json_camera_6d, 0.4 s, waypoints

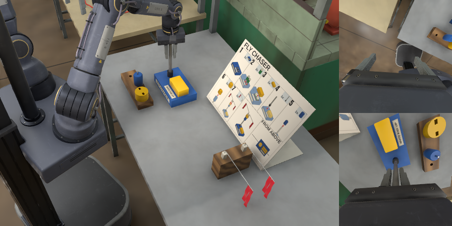R 4 -245 1528, 0 68 74, -98 13 -13, 22. L -401 -455 1533, -1 68 73, 69 53 -49, 110. Base. Camera 1109, 1 -68 -73
{"right": {"position": [0.004, -0.245, 1.528], "rotation": [0.185, 0.723, -0.666, -0.983, 0.133, -0.129], "gripper": 0.022}, "left": {"position": [-0.401, -0.455, 1.533], "rotation": [0.720, -0.504, 0.478, 0.694, 0.530, -0.487], "gripper": 0.110}, "base": [0.000, 0.000, 0.000]}

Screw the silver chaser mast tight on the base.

{"right": {"position": [0.004, -0.245, 1.528], "rotation": [0.864, 0.374, -0.337, -0.503, 0.633, -0.589], "gripper": 0.022}, "left": {"position": [-0.401, -0.455, 1.533], "rotation": [0.719, -0.505, 0.477, 0.694, 0.531, -0.486], "gripper": 0.110}, "base": [0.000, 0.000, 0.000]}
